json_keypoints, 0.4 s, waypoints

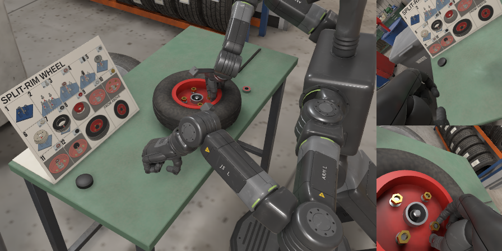R 404 -33 82, 0 1 -100, 58 -81 0, 10, tips 16 31 124, 15 69 126, 6 44 74, -10 40 66, -21 39 60. L 373 421 169, 0 0 -100, -100 0 0, 9, tips 18 -30 106, 18 -65 108, 6 -43 74, -10 -40 66, -22 -39 59. Base. Camera 42 1039 940, 29 -69 -66, -92 -39 0
{"right": {"points": [403.7, -34.0, 202.0, 395.5, -21.1, 82.0, 413.0, -45.4, 81.9], "thumb": [15.6, 31.3, 124.3], "index": [15.2, 68.7, 126.4], "middle": [6.3, 43.8, 74.2], "ring": [-9.8, 40.1, 66.1], "little": [-21.3, 39.3, 59.9]}, "left": {"points": [372.9, 420.8, 288.7, 358.6, 420.9, 168.7, 388.0, 420.9, 168.8], "thumb": [17.6, -29.5, 106.2], "index": [17.9, -64.6, 107.7], "middle": [6.4, -43.3, 74.0], "ring": [-9.8, -40.4, 66.2], "little": [-21.5, -38.8, 59.4]}, "base": [0.0, 0.0, 0.000]}

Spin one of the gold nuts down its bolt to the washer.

{"right": {"points": [416.2, -50.4, 201.8, 408.3, -38.6, 81.9, 424.1, -60.6, 81.7], "thumb": [15.0, 31.0, 124.5], "index": [15.3, 63.0, 125.2], "middle": [6.8, 43.8, 74.0], "ring": [-9.9, 40.2, 66.0], "little": [-21.1, 38.8, 59.5]}, "left": {"points": [370.9, 421.0, 289.3, 356.7, 421.1, 169.2, 386.3, 421.1, 169.4], "thumb": [17.5, -29.9, 106.3], "index": [17.9, -63.7, 107.7], "middle": [6.4, -43.3, 74.2], "ring": [-9.9, -40.3, 65.6], "little": [-21.5, -39.0, 58.7]}, "base": [-0.2, 0.2, 0.000]}
